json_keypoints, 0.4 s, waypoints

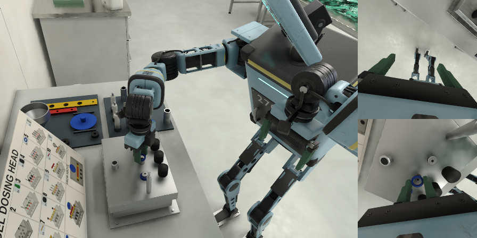R 600 -142 923, 0 2 -100, -87 -49 -1, 31. L 361 175 1122, -1 0 -100, 0 -100 0, 110. Base. Camera 882 387 1612, -48 -59 -65, -82 57 8
{"right": {"points": [599.9, -144.0, 1043.2, 622.2, -129.5, 923.5, 578.1, -154.1, 923.0]}, "left": {"points": [362.1, 175.1, 1242.1, 361.1, 110.3, 1122.0, 361.0, 240.3, 1122.3]}, "base": [0.0, 0.0, 0.000]}

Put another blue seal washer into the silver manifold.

{"right": {"points": [598.9, -144.1, 1039.1, 619.4, -130.6, 919.4, 578.9, -153.1, 918.9]}, "left": {"points": [362.3, 175.3, 1242.1, 361.3, 110.5, 1122.0, 361.2, 240.5, 1122.2]}, "base": [0.1, 0.1, 0.000]}
